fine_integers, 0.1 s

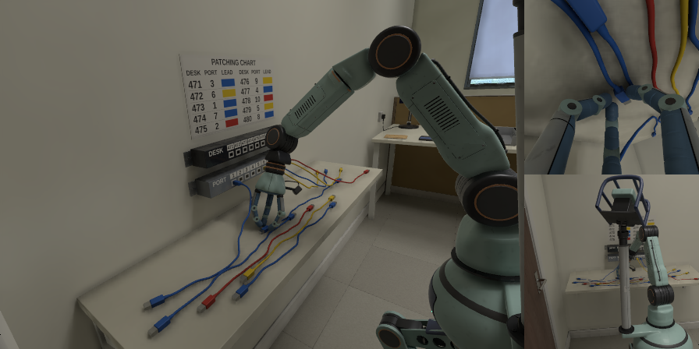R 468 182 19, 3 42 -91, -44 82 37, 16, tips 0 -8 146, 26 15 147, -8 5 147. Base. Camera 42 728 413, 57 -75 -33, -80 -59 -6
46829,18166,1900,-6604,28780,6235,1551,0,-824,14633,2606,1516,14690,-758,460,14692,0,0,0

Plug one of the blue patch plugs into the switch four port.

46906,18099,1702,-6599,28769,6227,1532,0,-760,14715,2589,1465,14691,-734,395,14624,4,1,0
